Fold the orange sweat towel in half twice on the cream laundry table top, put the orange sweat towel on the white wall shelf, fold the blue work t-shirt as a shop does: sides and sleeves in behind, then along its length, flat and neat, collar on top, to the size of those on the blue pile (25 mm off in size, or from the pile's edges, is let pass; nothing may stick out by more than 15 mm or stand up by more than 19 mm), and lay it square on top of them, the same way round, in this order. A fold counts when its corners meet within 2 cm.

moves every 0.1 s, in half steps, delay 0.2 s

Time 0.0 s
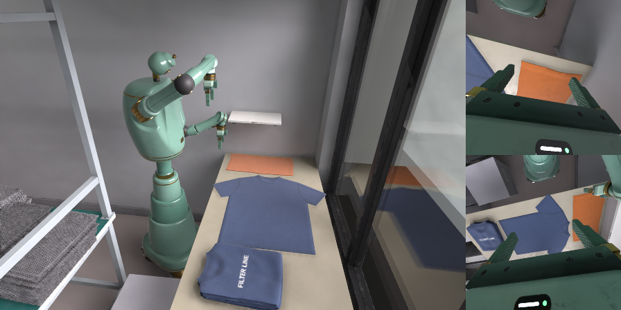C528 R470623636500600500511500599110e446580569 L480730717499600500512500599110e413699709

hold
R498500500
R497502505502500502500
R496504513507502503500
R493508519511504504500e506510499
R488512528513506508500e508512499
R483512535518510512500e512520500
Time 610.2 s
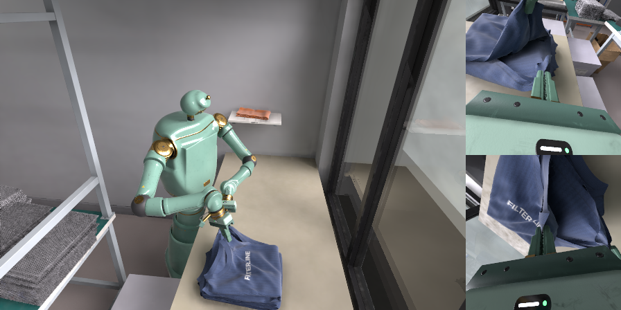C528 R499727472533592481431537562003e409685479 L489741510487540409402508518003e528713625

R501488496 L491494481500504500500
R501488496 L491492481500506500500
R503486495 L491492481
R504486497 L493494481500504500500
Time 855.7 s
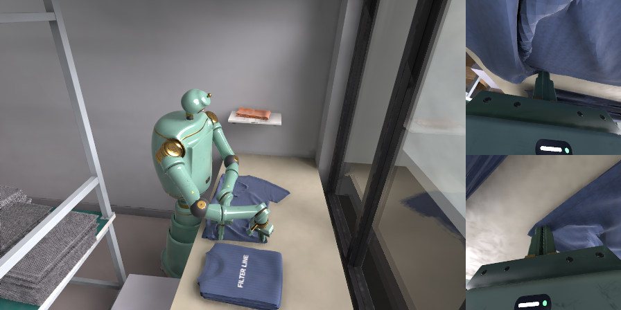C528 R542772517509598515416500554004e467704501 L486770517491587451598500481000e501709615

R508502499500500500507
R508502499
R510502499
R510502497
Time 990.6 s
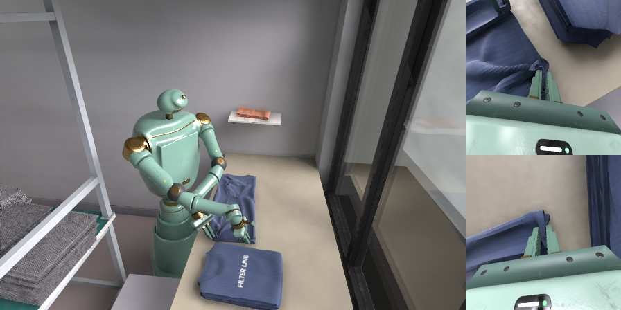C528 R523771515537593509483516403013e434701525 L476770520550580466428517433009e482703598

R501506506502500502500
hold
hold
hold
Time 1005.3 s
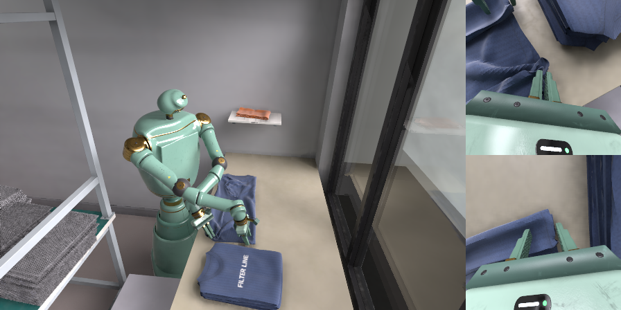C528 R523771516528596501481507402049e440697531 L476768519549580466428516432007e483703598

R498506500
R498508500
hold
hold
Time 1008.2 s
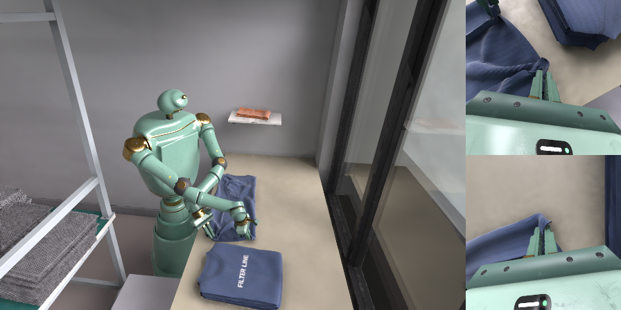C528 R525771521531595509481515403007e441697532 L476768519549580466428516432007e483703598

R499490504500494500500 L501488510
R499482506502494498500 L500484512
R499478510501494496500 L498482514498498502500
R499478510 L500482516499496504500
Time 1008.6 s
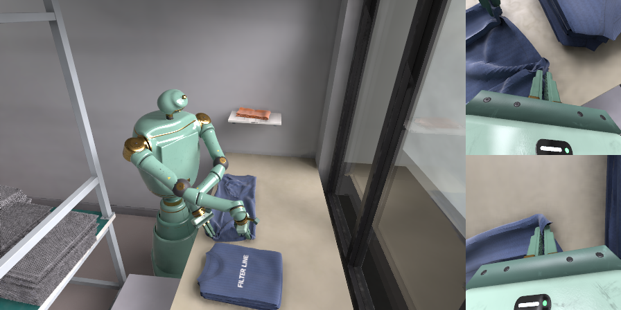C528 R525769522531595511484516403005e439698529 L476766521549580466428515432007e486703599

R502476512500496498500 L501480518499496506500
R500476514499498496500 L501480522499496506500
R501478518501498496500 L501482520499494506500
R501480518501498496500 L501482520499494508500
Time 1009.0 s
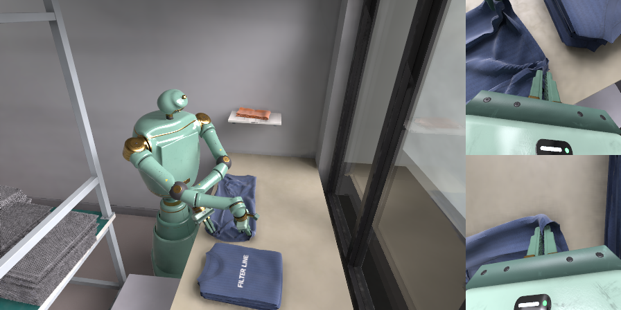C528 R525764524533594511487516402005e436700526 L476762525547582466429511430007e491703603

R501480520 L501482520499494508500
R501482522499500496500 L503482522497494507500
R501484522 L503484520497496507500
R501486520502498498500 L500486516499496506500
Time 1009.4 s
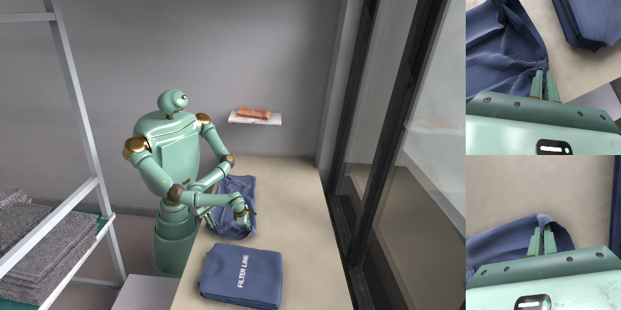C528 R525760528536593512488517402005e433702524 L477758529544584467432506427007e495703606

R502490516502498498500 L500490512501496504500
R501492510 L501494510500498502500
R499496506
L500498502
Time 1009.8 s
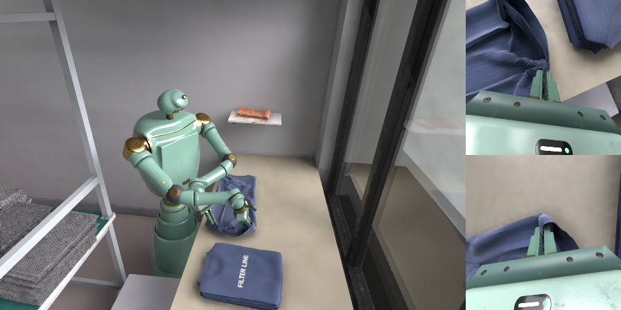C528 R526758532537592512489518402005e433702524 L477756532541585467433504425007e498703608

hold
hold
R501492506 L499494508500498502500
R502484514500500498500 L500486516499496504500
R503476524 L501476524499496504500
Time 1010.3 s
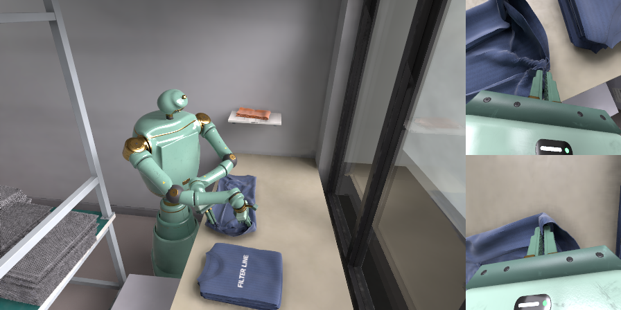C528 R526758532537592513489518402005e433702524 L477755533541585468434503425007e498703609

R502470530502498498500 L501470532499494504500
R503462536502498498500 L502464538499492506500
R503460538501500496500 L502460542499492508500e529486522
R504458540501498496500 L503458546499492508500
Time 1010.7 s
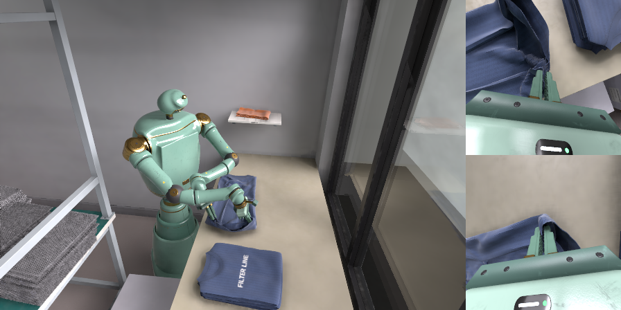C528 R526752537538591513490518402005e433702524 L477750538539586468436500423007e503702613

R504460540502498498500 L505458548499490508500
R504460542504498497500 L505456546503488508500
R502460542504496499500 L505456546505488507500
R502460540504496499500 L505456546507488507500
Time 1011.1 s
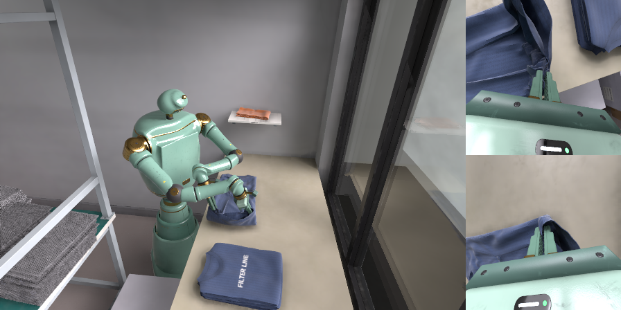C528 R527744546541590514491519402005e434701524 L478741548536588469442495419007e509698618

R504462540502496500500 L503456548507486509500
R504462540502496498500 L503456548507486509500
R504464540504496497500 L505456548507486509500
R502466542504496499500 L505460550507486509500
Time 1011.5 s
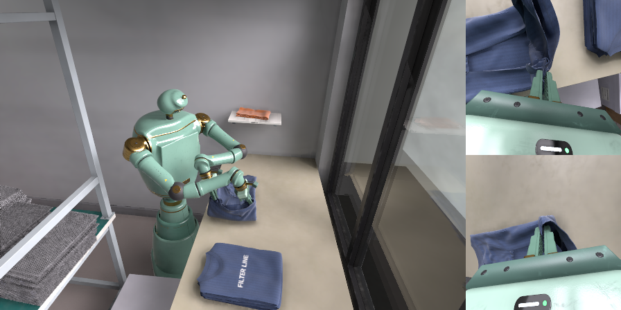C528 R528735555541589518494522403005e437698526 L479731558533591476450495414006e516689620

R502466544504496499500 L503462550507486507500
R505470548 L504464552507486507500
R503472550504498499500 L504468554507484509500
R504474552504498499500 L504470558507482509500e520458529
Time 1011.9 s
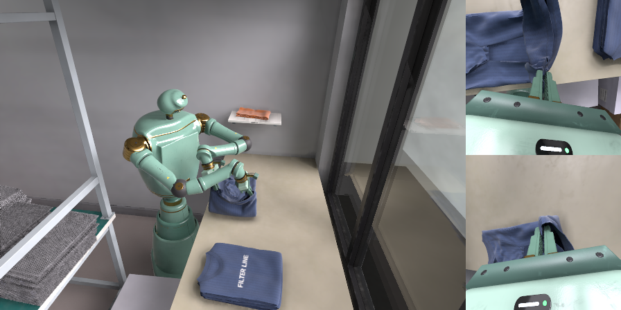C528 R529728564542588521497524403005e440696529 L481723568530594482458496409006e522677624

R506474554504498499500 L504472558509482509500
R506476556504498501500 L505474560509482509500
R504478558504498501500 L505476560509482507500
R504482554504498499500 L504480558509484507500
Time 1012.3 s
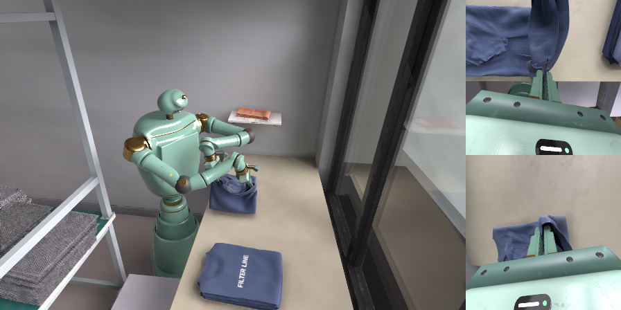C528 R530722575541588524498527404005e444693535 L482717581525596491470498405006e526668631

R503486548504498499500 L503484550509484507500
R503490536 L503488538507488505500
R501492524502500500500 L502492526505492503500
R500496514 L500496514
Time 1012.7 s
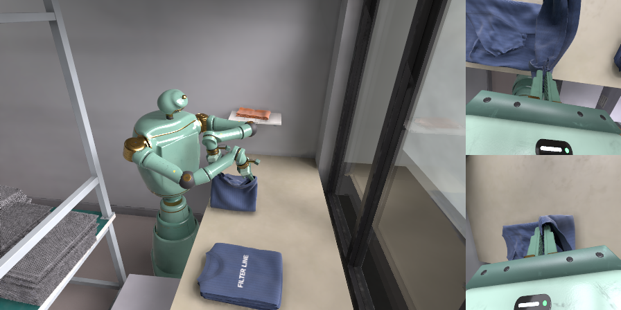C528 R531719586541587527499530405005e447691540 L483713592521598498481502402006e528661639

L499498504
hold
hold
hold
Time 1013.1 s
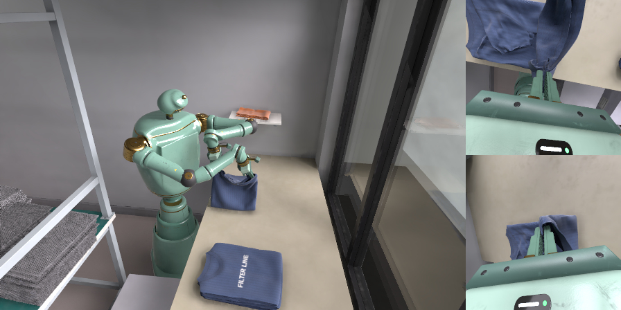C528 R532718589541587527499530405005e448690541 L483712595520598500484504401006e529660640

hold
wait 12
R498498498
R497498496 L498498498 B500500501
R499498494 L497498496 B500500503
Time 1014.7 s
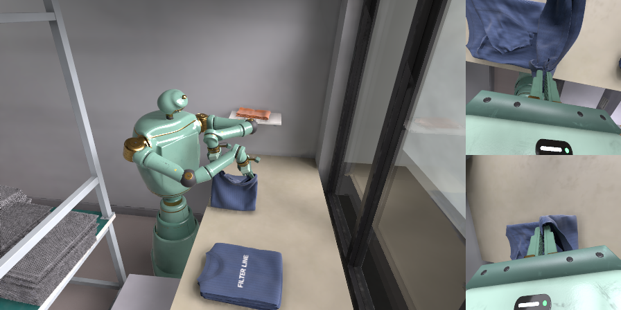C528 R532718588541587527499530405005e447691541 L483712594520598500484504401006e529660640

R499500492500502500500 L497500494500502500500 B500500504
R497500490 L497500494 B500500505
R494498489500502500500 L497498492500502500500 B500501507
R496498484500504500500 L497498490500504500500 B499501508
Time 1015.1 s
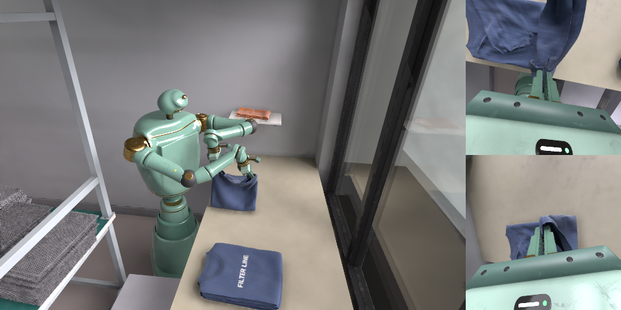C528 R532719588541587527499530405005e448691540 L483712594520598500484504401006e528660640

R495500482500504500500 L496500488500504500500e499510490 B499500510
R493498481500504500500 L494500487500504500500e498510488 B500500511
R493498477500504500500 L494500485500504500500e498506488 B500501512
R494500473500506500500 L496500484500506500500e496504484 B499501513
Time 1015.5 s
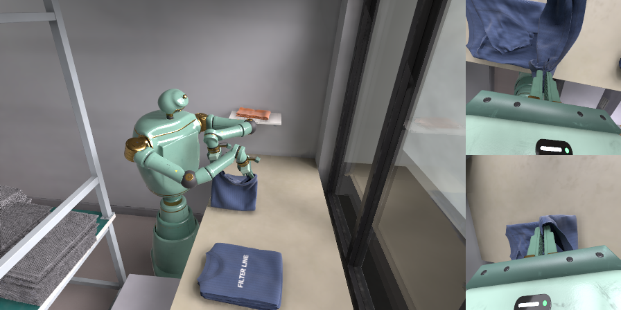C528 R531718588541587527500530405005e449692539 L483712594520598500484504401006e527662641

R494498475500506500500 L494498485500506500500e495504482 B499501515
R492498471500506500500 L491498481500506500500 B500501516
R491498467500506500500 L493498479500506500500 B500501516
R491500465500506500500 L495500477500508500500 B499501517
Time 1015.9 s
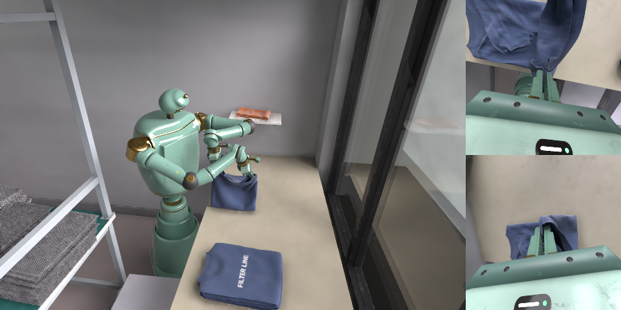C528 R532718588541587527499530405005e451693537 L483712594520598501484504401006e525662643

R491500465500508500500 L493498479498508500500 B499501519
R489500465500508500500 L491498477498508500500 B499501520
R491500463500508502500 L492500475500508500500 B499501520
R490500459500508502500 L492500473500508500500 B499501521
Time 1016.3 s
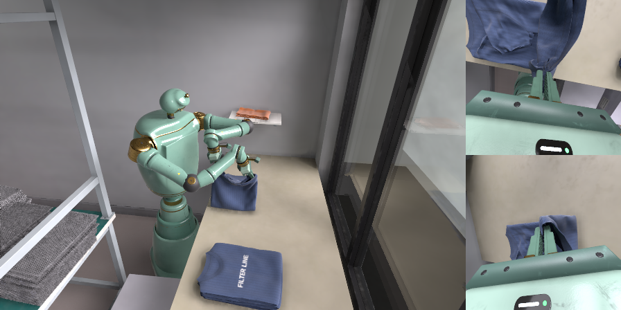C528 R531718588541587528500530405005e452694534 L483712594520598500483504401006e522663646

R490498457500508500500 L490500473500508500500 B499501522
R488498457500510500500 L490498473500508500500 B499501523
R488498457500510500500 L490498473500510500500 B499501523
R488500457500510500500 L492500471498510500500 B499501523
